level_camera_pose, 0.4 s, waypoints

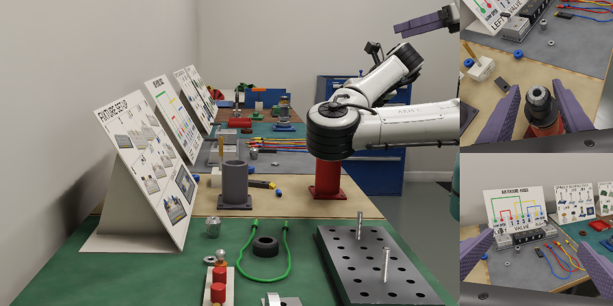R 510 -43 1448, -85 29 43, 47 8 88, 128. L 256 188 1180, -41 61 68, 86 1 51, 50. Base. Camera 380, 0 22 97, 100 -1 0
R627489612415529543547508588128 L564547545459561568586501551050 B500500500

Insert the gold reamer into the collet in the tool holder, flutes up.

L560540545458561567585501552044
